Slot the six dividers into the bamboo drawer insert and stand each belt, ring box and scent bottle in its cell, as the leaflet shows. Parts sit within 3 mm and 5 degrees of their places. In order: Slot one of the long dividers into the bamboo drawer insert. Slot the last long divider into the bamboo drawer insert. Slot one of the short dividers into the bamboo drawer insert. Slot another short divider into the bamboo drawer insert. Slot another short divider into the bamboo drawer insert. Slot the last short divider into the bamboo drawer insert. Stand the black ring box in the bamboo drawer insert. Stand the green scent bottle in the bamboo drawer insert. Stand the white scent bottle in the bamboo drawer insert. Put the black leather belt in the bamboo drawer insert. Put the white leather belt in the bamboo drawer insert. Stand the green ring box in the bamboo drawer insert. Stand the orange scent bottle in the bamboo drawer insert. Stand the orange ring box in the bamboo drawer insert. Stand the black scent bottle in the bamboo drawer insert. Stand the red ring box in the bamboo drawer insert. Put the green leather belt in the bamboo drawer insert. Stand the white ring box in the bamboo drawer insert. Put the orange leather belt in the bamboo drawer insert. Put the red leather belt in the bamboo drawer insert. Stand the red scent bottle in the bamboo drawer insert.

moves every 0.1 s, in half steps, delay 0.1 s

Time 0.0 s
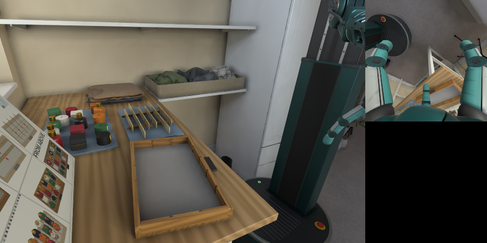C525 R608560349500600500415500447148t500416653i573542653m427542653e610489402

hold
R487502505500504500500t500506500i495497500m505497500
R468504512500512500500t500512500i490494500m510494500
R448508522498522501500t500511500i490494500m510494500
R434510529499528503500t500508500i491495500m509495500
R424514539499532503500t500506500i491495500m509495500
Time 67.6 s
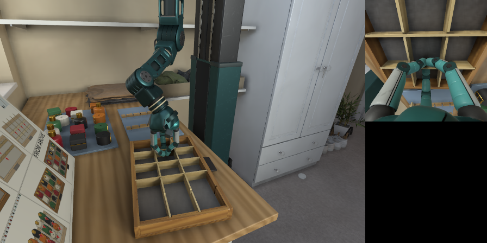C525 R489597399502600503404501529000t500494653i506504652m490506653e491512458

Rt500514493i486492491m517490490
Rt500504498i495497497m506497497
Rt500499500i501500500m499500500
Rt500499500i501501500
Rt500498500i501501500m499501500
Rt500498499i502501499m499501499
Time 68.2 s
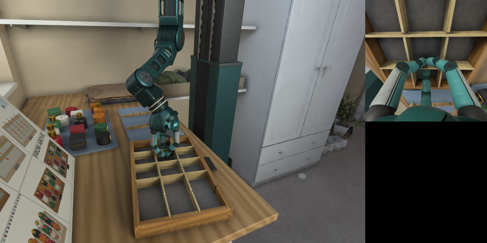C525 R489598399502600504404501529004t500492653i508505652m488507653e491512458

Rt500493499i505503499m496502499
Rt500490499i510506500m492504499
Rt500492500i512507502m494503500
Ri513507503m498501500
R495496496i513508504m502499501
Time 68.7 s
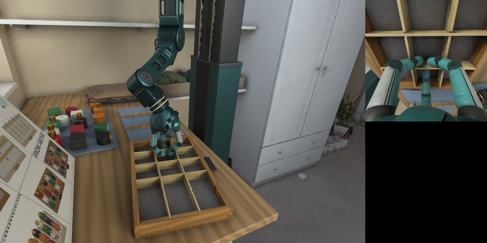C525 R489598399502600504404501529017t500483652i511506649m481511652e491512458

R495480496i514508504m503498500
R495462496t500497501i514508504
R497442499t500499501i508505503
R494432505500502500500i496498500
R466446526501512502500t500501500i492495499
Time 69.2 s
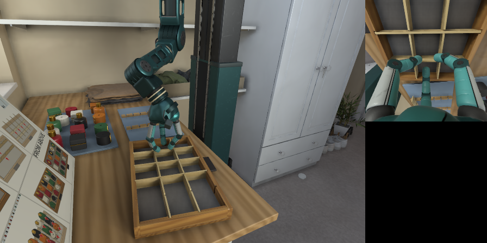C525 R488588399502600503404501529027t500481653i525514654m484509652e492512461

R436470546499524503500
R418492558499530503500
R413504563500530504500
R415508566501532506500
R421510570501534506500
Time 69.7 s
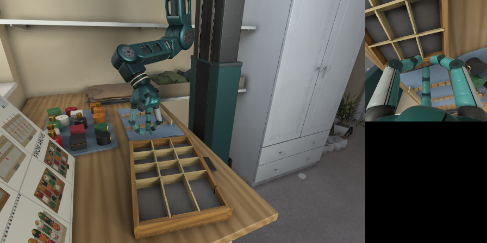C525 R471583412501600502413500549020t500482653i516509652m484509652e499511466

R429508575501534506500
R438508581502536508500
R449506585504536507500
R459506586504536507500
R470504590504536507500
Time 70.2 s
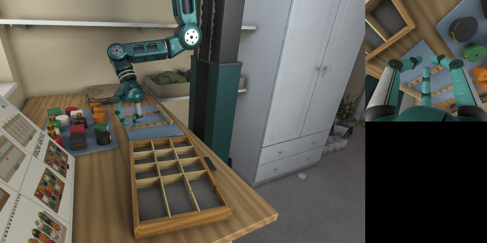C525 R454585435496600502436496576020t500482653i516509652m484509652e507510459

R481502591504536507500
R496502588504536507500
R508502586505536506500
R523502583505536504500
R536502578505536504500
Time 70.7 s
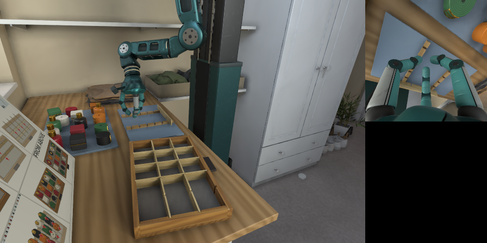C525 R453585455493600506461492592020t500482653i516509652m484509652e511509450

R550502571506536503500
R563502564506536503500
R570502561505534502500
R573502555505534502500
R568502548504530500500
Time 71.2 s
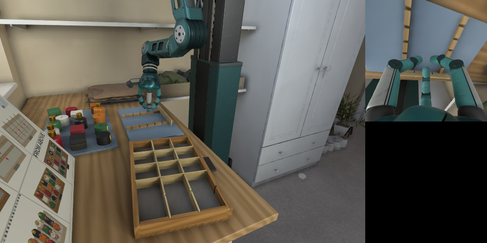C525 R470586474492599511495488599020t500482653i516509652m484509652e504507430

R560500541504526500500
R549500533503522501500
R537502524502516499500
R521502514502510499500
hold
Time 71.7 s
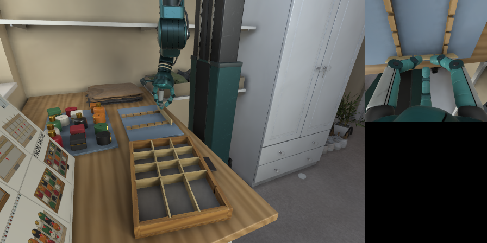C525 R481586481493599514512487598020t500482653i516509652m484509652e493507428

hold
R500500500
R500502500
R501512502
R501526502
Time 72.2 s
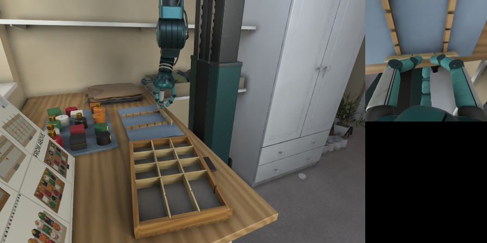C525 R481586482493599515513486598020t500482653i516509652m484509652e492507428

R499536503
R498540501
R500534500
R500524500
R500512500
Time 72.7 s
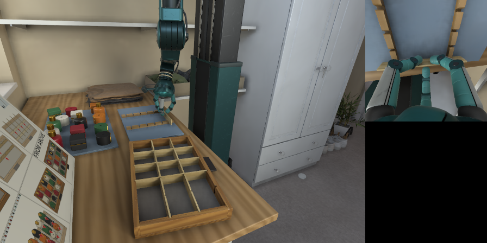C525 R481595482493599515513486598020t500482653i516509652m484509652e492508431

R500504500
hold
Rt500503500i498499500m502499500
Rt500506500i496498500m504498500
Rt500506500i496498500m504498500
Rt500506500i496497500m504497500
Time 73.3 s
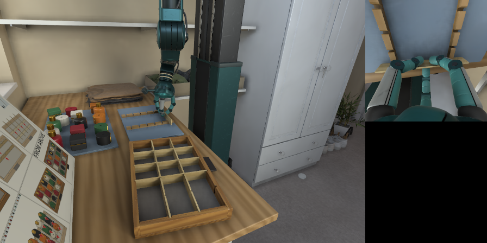C525 R481596482493599515513486598012t500487653i513508653m487508653e492509431

Rt500506500i496497500m504497500
Rt500506500i495497500m505497500
Rt500506499i495497500m500500499
Ri495497500m500500499
Rt500506497i496498497m507496497
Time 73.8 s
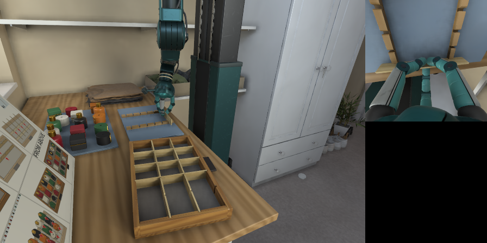C525 R481596482493599515513486598004t500493654i508505653m487507653e492509431

Rt500511494i489494492m516491492
Rt500517490i482490487m522487487
Rt500517489i481489486m523487485
R500498500t500513492i487492491m517490489
R500486500t500512493i488493492m516491490
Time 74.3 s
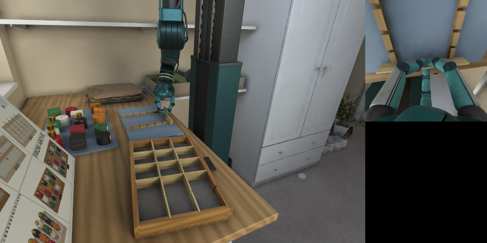C525 R481596482493599515513486598000t500494653i506504651m490506653e492509431

R499470498500498500500
R490456494500494500500
R479448486500490500500
R458452472500480500500t500513493i487492491m518490489
R439462460500470500500t500515492i485491490m519489488
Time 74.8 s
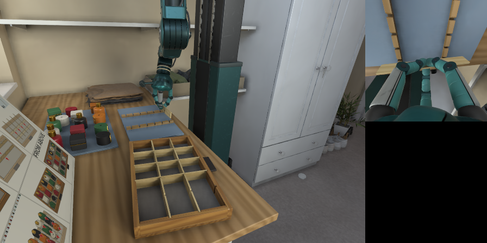C525 R476585479493599514505486599000t500494653i506504651m490506653e497507427

R427468450500466500500t500516491i483490488m521488486
R424470449500464500500t500517490i482490487m522487485
R421470446498464501500
R415468445499464503500
R418470437499464503500
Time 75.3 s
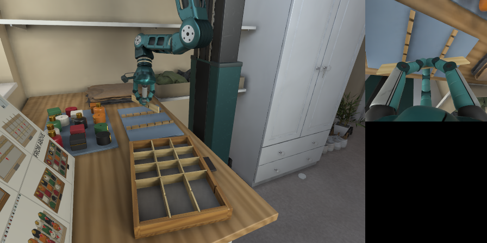C525 R459578467490599512476486596000t500494653i506504651m490506653e512507437

R426472426496464502500
R444478414496464502500
R464484404498464501500
R487492396498466501500
R507498395498468501500
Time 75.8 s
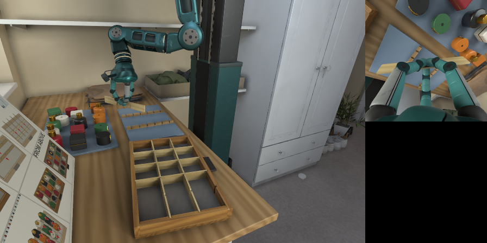C525 R444572443486599508444485582000t500494653i506504651m490506653e508510457

R524504398498470501500
R536510400497472499500
R545514405496476500500
R552516408496478500500
R557516410497480499500
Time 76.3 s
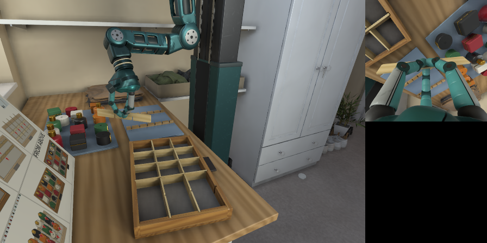C525 R453574417484599504426485566000t500494653i506504651m490506653e503511465

R559516409497480499500
R560516411497480499500
R558516412497480499500
R558516412499482498500
R561516412499482498500
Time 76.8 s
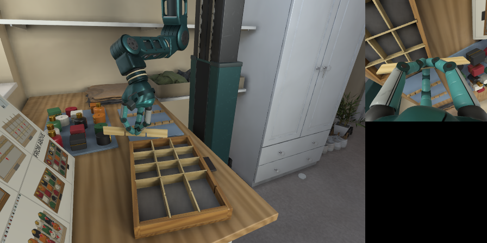C525 R467578396484599501417485553000t500494653i506504651m490506653e495512463

R562516412497484499500
R562514412497484499500
R563514413499484498500
R564514415499484498500
R564514415497486499500
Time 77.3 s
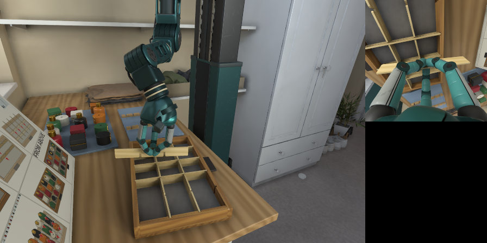C525 R484582373484599499410485540000t500494653i506504651m490506653e488512447

R562512416497486499500
R558512425499486498500
R549510434499488498500
R540510450499492498500
R528510463499494498500
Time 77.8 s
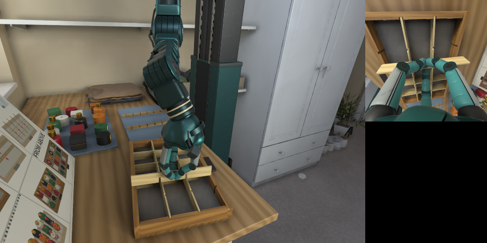C525 R499585353484599497406486529000t500494653i506504651m490506653e490506425

R515506481
R503502494t500516491i484491489m520488487
Rt500512493i488493492m516491490
hold
hold
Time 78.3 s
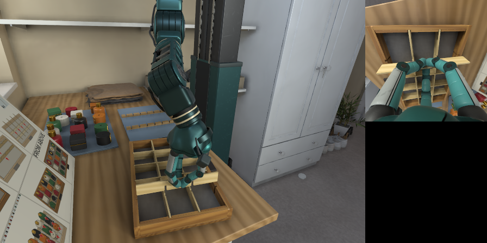C525 R501586350485599496405486528000t500494653i506504651m490506653e491504418

R497508499500502504500
R496516497503506510500
R497518499505506509500
R499514498503502505500
R499510498
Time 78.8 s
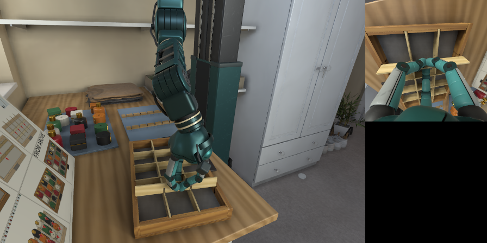C525 R501589350480598499407481530000t500494653i506504651m490506653e492502416

R500504496
R501502502
R502500508
hold
R504500500
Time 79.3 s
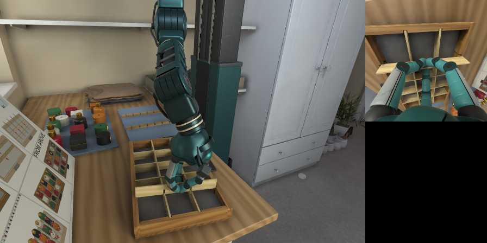C525 R501590350479598499407480530000t500494653i506504651m490506653e493502415

R503504496502500495500
R499506498503500489500
R498506496502500490500
R500504496
R500502500
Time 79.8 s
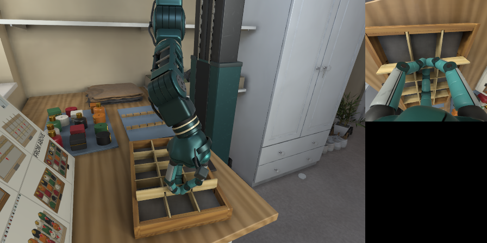C525 R501592349485599500406485530000t500494653i506504651m490506653e492500413

R498502505
R498510505
R497522499
R498530496t500513493i487492491m518490489
R499528498t500515492i485491490m519489488
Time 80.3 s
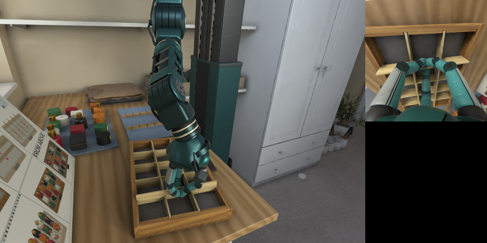C525 R501595350485599500406485530000t500494653i506504651m490506653e491500411

R500516500t500516491i483490488m521488486
Rt500513493i487493492m517490490
Rt500514492i486492490m518489488
Rt500515491i484491489m520488487
Rt500514492i485492490m518489489
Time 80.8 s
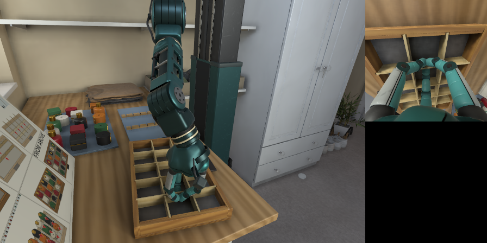C525 R501597350484599500406485530000t500494653i506504651m490506653e492496406

Rt500506497i494496496m508495496
Rt500499500i501500500m499500500
Rt500499500
R499502503t500498500i501501500m499501500
Rt500498500i502501500m499501500
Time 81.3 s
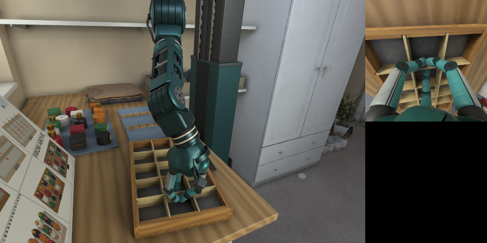C525 R501597349484599500406485530004t500492653i508505652m488507653e492496406

Rt500495500i504502500m497502500
Rt500489499i509505500m494504499
Rm496503499
Ri505503501m499501500
R503500501t500493502i501501501
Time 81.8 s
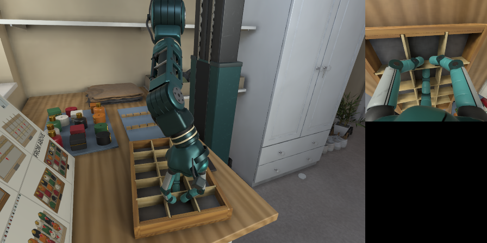C525 R500597350485599500406485530018t500485651i515509651m483510652e491496406

R504486500m501499500
R503466501t500493502
R500444500t500498501
R496430502t500499500i503502500m498501500
R474436516t500495500i507504500m493504500
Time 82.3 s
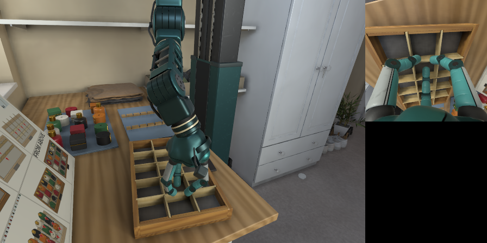C525 R501587350485599500406485529023t500478653i516509652m483510653e491502416

R446452535502500499500t500489500i512507500m489507500
R424472548501500497500t500485500i514508500m486508500
R413488554501500497500t500485500i515508500m486508500
R409498556m490506500
R409500556502502499500
